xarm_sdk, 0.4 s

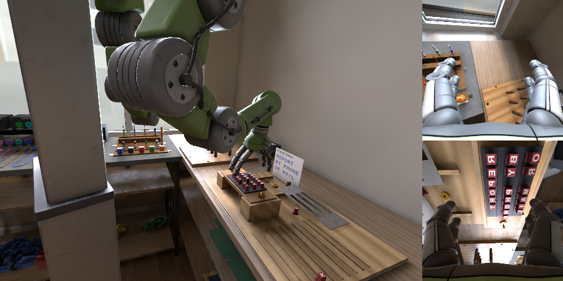R 439 -76 123, 5 17 -98, -94 34 1, 126, tips 18 -74 146, 18 74 147, -18 74 147, -18 -74 147. L 499 572 352, 59 52 -62, 78 -57 26, 126, tips 18 74 147, 18 -74 147, -18 -74 147, -18 74 147. Base. Camera -149 -495 425, 64 72 -27, 75 -66 5
right.set_servo_cartesian([439.3, -75.8, 123.2, 179.5, 10.1, -110.0])
right.set_gripper_position(850)
right.move_thumb(18.0, -73.6, 146.2)
right.move_index(18.4, 73.8, 146.6)
right.move_middle(-18.4, 73.8, 146.9)
right.move_ring(-18.4, -73.7, 146.8)
left.set_servo_cartesian([498.6, 572.2, 351.7, 157.4, -48.0, 70.9])
left.set_gripper_position(850)
left.move_thumb(18.4, 74.0, 146.6)
left.move_index(18.4, -74.1, 146.5)
left.move_middle(-18.4, -74.1, 146.5)
left.move_ring(-18.4, 74.1, 146.5)
base.move(0.0, 0.0, 0.0)

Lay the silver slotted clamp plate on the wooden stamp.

right.set_servo_cartesian([449.1, -103.2, 127.5, 179.4, 8.9, -109.5])
right.set_gripper_position(678)
right.move_thumb(18.1, -58.0, 146.2)
right.move_index(18.4, 56.7, 145.9)
right.move_middle(-18.4, 57.8, 146.3)
right.move_ring(-18.4, -57.6, 146.2)
left.set_servo_cartesian([498.5, 572.1, 351.8, 157.4, -48.1, 70.8])
